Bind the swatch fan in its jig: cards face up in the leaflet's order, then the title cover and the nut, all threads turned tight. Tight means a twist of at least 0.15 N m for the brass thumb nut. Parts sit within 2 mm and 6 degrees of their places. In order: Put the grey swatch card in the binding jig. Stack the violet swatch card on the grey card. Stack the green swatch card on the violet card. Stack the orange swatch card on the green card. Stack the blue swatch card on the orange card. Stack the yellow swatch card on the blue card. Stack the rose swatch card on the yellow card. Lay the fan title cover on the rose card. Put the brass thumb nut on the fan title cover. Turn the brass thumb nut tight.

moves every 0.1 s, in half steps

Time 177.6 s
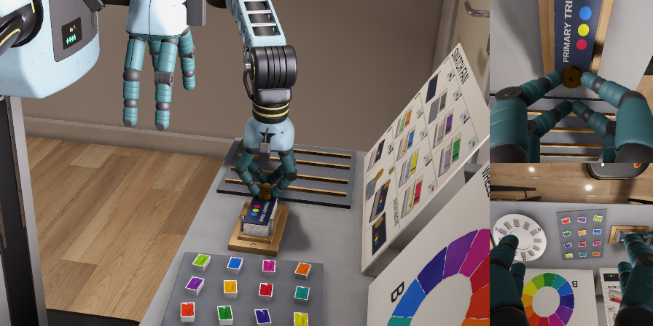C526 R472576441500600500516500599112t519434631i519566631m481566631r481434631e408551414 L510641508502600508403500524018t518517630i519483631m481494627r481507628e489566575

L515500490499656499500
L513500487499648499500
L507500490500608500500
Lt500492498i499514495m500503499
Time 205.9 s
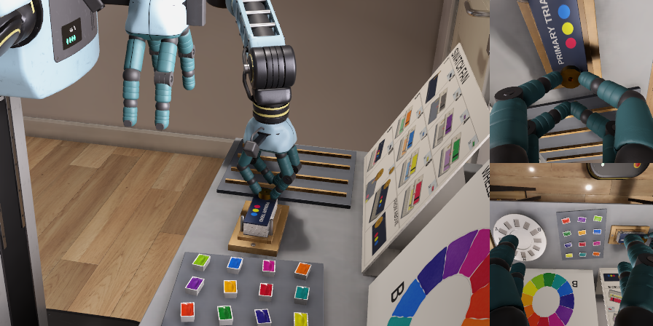C526 R472576441500600500516500599112t519434631i519566631m481566631r481434631e408551414 L511641508504600508411500545016t519515629i519483631m481495626r481504626e489566575

L500500500
hold
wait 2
Lt499477489i500539476m500525483r500475483
Lt500492497i500515494m500509495r500491495
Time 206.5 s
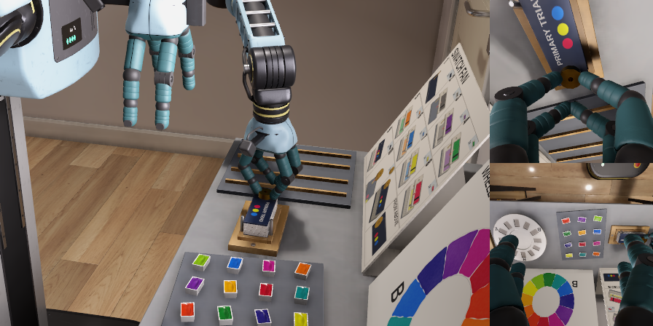C526 R472576441500600500516500599112t519434631i519566631m481566631r481434631e408551414 L511641508505600507414500551016t519515629i519483631m481495626r481504626e489566575

Lt500501500i500499500m500499500r500501500
Lt500503500i500497500m500497500r500503500
Lt500504500i500495500m500496500r500504500
Lt499508501i500493500m500489503r500512503
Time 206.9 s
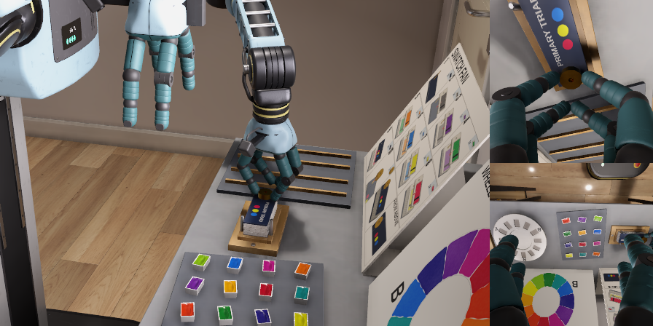C526 R472576441500600500516500599112t519434631i519566631m481566631r481434631e408551414 L511641508504600507414500552023t520519630i519480631m481491626r481507626e489566575

Lt499508501m500487504r500514504
Lt499504501i500496500m500488504r500513504
Li500499500m500491502r500509502
Lr500506501
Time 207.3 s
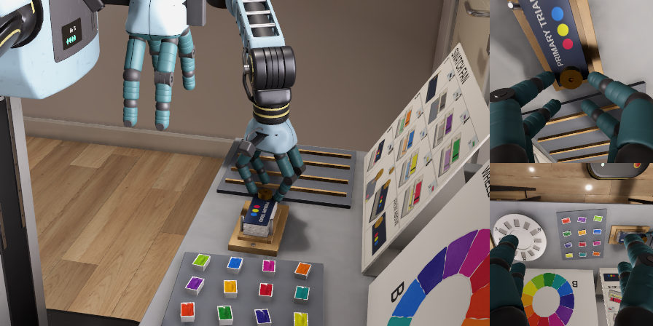C526 R472576441500600500516500599112t519434631i519566631m481566631r481434631e408551414 L511641508505600508414500552035t519525631i519474631m481479630r481521630e489566575

L499496501t500505500i500496500m500492501r500509501
L499482501m500493501
L497464503i500496500
L497438506499500501500
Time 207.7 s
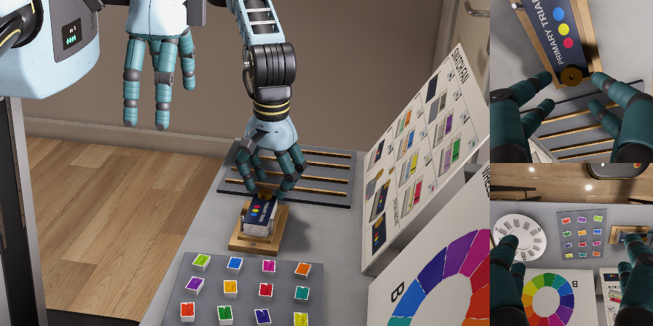C526 R472576441500600500516500599112t519434631i519566631m481566631r481434631e408551414 L512639508505600508414500552042t518530631i519471631m481471631r481529631e489564575

L492416509497500503500
L483398520494500503500
L471392533493500504500
L458394546493500504500e507438568
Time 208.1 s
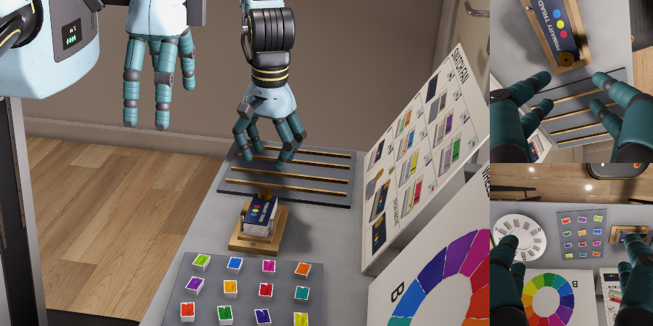C526 R472576441500600500516500599112t519434631i519566631m481566631r481434631e408551414 L509625510504600505414501552044t518530631i519470631m481470631r481530631e490557581

L453400552494500506500
L455420549494500506500
L464442540496500507500
L475466526
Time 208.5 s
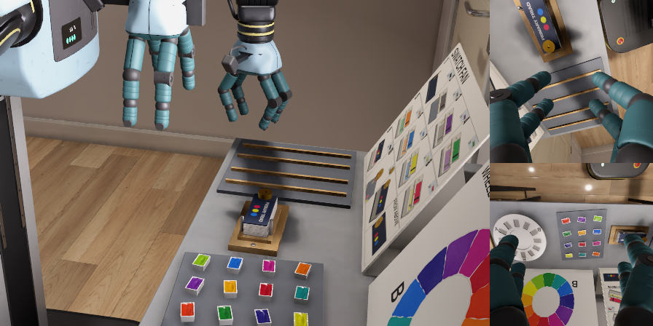C526 R472576441500600500516500599112t519434631i519566631m481566631r481434631e408551414 L503611517502600501415501552044t518530631i519470631m481470631r481530631e490549592

hold
hold
hold
hold
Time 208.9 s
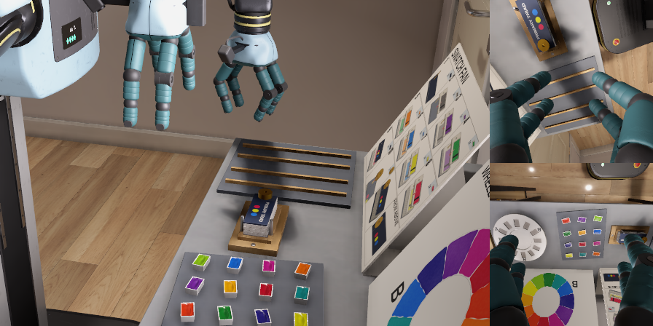C526 R472576441500600500516500599112t519434631i519566631m481566631r481434631e408551414 L501609518500600501414500552044t518530631i519470631m481470631r481530631e490548594

hold
hold
hold
hold
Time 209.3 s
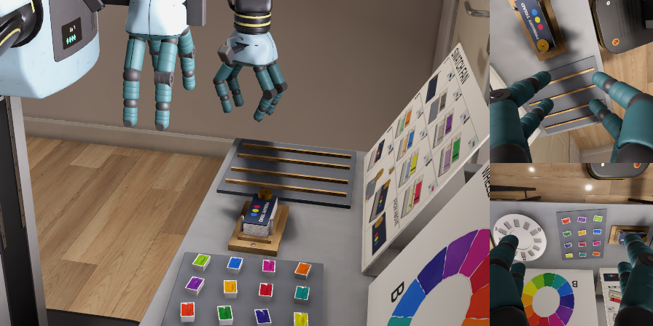C526 R472576441500600500516500599112t519434631i519566631m481566631r481434631e408551414 L501609519500600501415499552044t518530631i519470631m481470631r481530631e490548594

hold
hold
hold
hold
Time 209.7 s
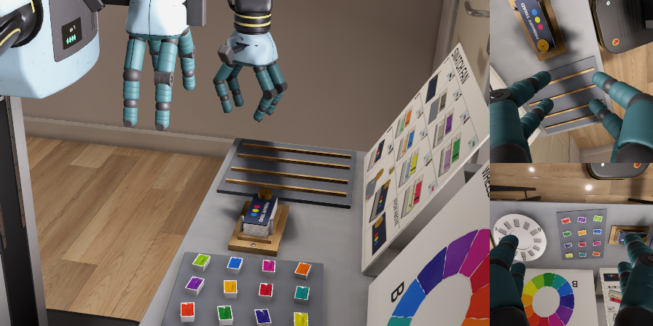C526 R472576441500600500516500599112t519434631i519566631m481566631r481434631e408551414 L501609518500600501415499552044t518530631i519470631m481470631r481530631e490548594

done
